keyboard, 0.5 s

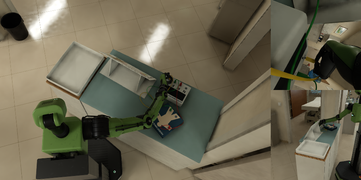R 327 1590 793, 79 28 54, -55 -3 83, 0, tips 15 38 106, 19 52 108, 7 45 63, -10 43 56. Base. Camera 2526, 3 92 39, 100 -3 0

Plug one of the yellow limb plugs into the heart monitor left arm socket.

> f1 s1
